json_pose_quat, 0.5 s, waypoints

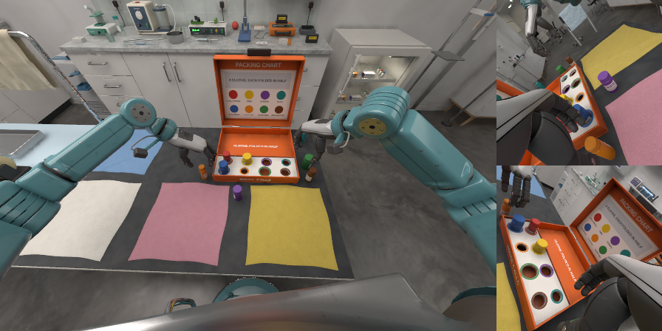R 470 -230 152, 0 0 -100, 94 34 0, 53, tips 15 13 124, 21 81 126, 4 81 125. L 522 101 90, 1 0 -100, -2 100 0, 46, tips 15 -16 124, 22 -77 126, 4 -77 126. Base. Head -8 52. Camera 155 -10 523, 61 -9 -79, -14 -99 0
{"right": {"position": [0.470, -0.230, 0.152], "rotation": [0.001, -0.574, -0.819, 0.000], "gripper": 0.053, "thumb": [0.015, 0.013, 0.124], "index": [0.021, 0.081, 0.126], "middle": [0.004, 0.081, 0.125]}, "left": {"position": [0.522, 0.101, 0.090], "rotation": [0.003, -0.009, 1.000, 0.000], "gripper": 0.046, "thumb": [0.015, -0.016, 0.124], "index": [0.022, -0.077, 0.126], "middle": [0.004, -0.077, 0.126]}, "base": [0.000, 0.000, 0.000], "head": [-0.139, 0.907]}

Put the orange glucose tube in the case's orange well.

{"right": {"rotation": [-0.002, -0.574, -0.819, -0.002], "gripper": 0.054, "thumb": [0.015, 0.012, 0.124], "middle": [0.004, 0.082, 0.125]}, "left": {"position": [0.522, 0.101, 0.066], "gripper": 0.033, "thumb": [0.015, -0.023, 0.124], "index": [0.021, -0.072, 0.125], "middle": [0.004, -0.074, 0.125]}}
